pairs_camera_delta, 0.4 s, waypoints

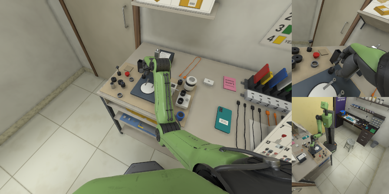R 0 -163 715, -18 34 92, -15 -94 32, 32, tips 15 24 124, 24 70 125, 7 70 125, -10 40 66. Base. Camera 604, 0 -58 -82

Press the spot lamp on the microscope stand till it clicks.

position x=+0 y=+4 z=+5 rotation rx=-0.1 ry=+0.0 rz=+0.0 grip=-1 thumb thumb_x=+0 thumb_y=+0 thumb_z=+0 index index_x=+0 index_y=+0 index_z=+0 middle middle_x=+0 middle_y=+0 middle_z=+0 ring ring_x=+0 ring_y=+0 ring_z=+0 | base forward=+0 left=+0 turn_left=+0.0
